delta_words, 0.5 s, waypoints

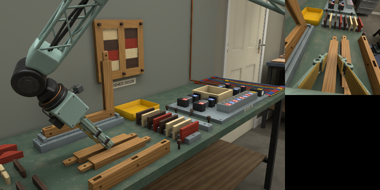R -154 389 773, 46 79 41, 67 0 -74, 43. Base. Camera 412, -1 28 96, 100 3 0

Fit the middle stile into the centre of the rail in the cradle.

R up 23 tipaway 0 close 9 B500500500
